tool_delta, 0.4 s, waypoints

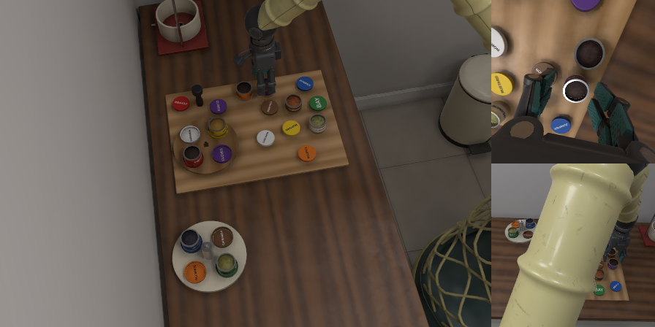R -11 1262 1001, 0 100 0, -17 0 98, 64. Base. Camera 1341, -4 87 50, 100 5 0

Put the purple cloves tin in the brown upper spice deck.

R492507505499500500500 B500500500
